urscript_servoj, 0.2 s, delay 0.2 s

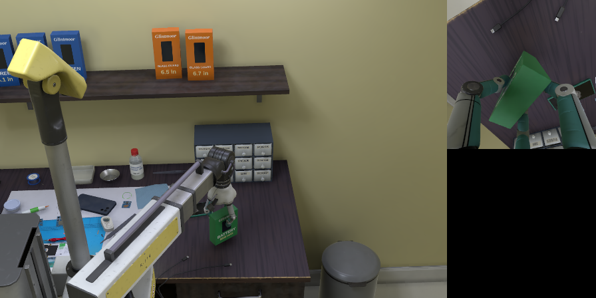R joints -60 60 97 0 -90 -65, 350 518 108, 0 0 -100, -57 82 0, 34, tips 0 -31 146, 17 15 144, -17 15 144. Torso joints 634. Camera 343 -998 1407, 1 83 -56, 100 -3 -2
servoj([-1.0446, 0.060, 0.097, 0.0029, -1.5676, -1.1361])
rq_move(194)
set_thumb([0.000, -0.031, 0.146])
set_index([0.017, 0.015, 0.144])
set_middle([-0.017, 0.015, 0.144])
set_torso([0.634])

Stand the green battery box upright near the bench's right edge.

servoj([-0.9966, 0.065, 0.101, 0.0079, -1.5661, -0.3850])
rq_move(220)
set_thumb([0.000, -0.016, 0.142])
set_index([0.010, 0.006, 0.140])
set_middle([-0.010, 0.006, 0.140])
